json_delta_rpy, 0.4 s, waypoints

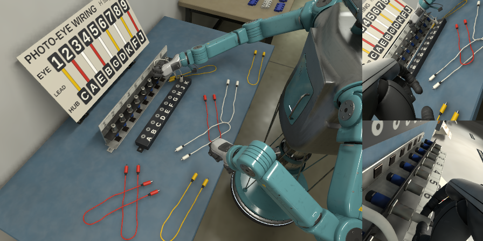R 717 -148 121, 90 -30 -33, 34 94 7, 0, tips 15 36 105, 18 57 109, 7 45 62. L 390 323 194, 0 0 -100, -70 71 0, 14, tips 17 -26 107, 17 -68 107, 6 -43 75. Base. Camera 455 705 909, 9 -59 -80, -99 -15 0

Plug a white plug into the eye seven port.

{"right": {"position": {"x": -0.7, "y": -1.3, "z": -5.4}, "rotation": {"roll": -0.1, "pitch": 0.5, "yaw": -0.4}, "thumb": {"thumb_x": 5.4, "thumb_y": 21.0, "thumb_z": -12.7}, "index": {"index_x": 5.0, "index_y": -22.4, "index_z": -16.0}, "middle": {"middle_x": 0.0, "middle_y": 0.0, "middle_z": 0.1}}, "left": {"position": {"x": 1.0, "y": -0.6, "z": -0.1}, "rotation": {"roll": 0.0, "pitch": 0.1, "yaw": 0.0}, "thumb": {"thumb_x": 0.0, "thumb_y": 0.3, "thumb_z": -0.1}, "index": {"index_x": -0.1, "index_y": -0.1, "index_z": 0.1}, "middle": {"middle_x": -0.6, "middle_y": 0.3, "middle_z": -0.7}}, "base": {"forward": 0.0, "left": -0.1, "turn_left": 0.0}}
